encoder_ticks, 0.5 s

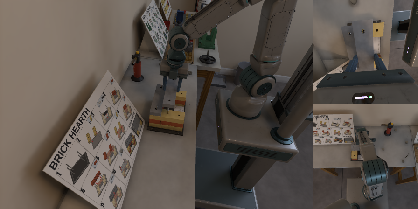R joints -21 6 -10 126 1 49 101, 415 77 164, 0 0 -100, -100 0 0, 48. Torso joints 513. Base. Camera 397 753 683, 8 -73 -68, -98 -17 6
1804,2111,1939,3476,2058,2604,3198,48,513,0,0,2048

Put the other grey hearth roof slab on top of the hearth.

1803,2124,1942,3488,2064,2578,3196,38,513,0,0,2048
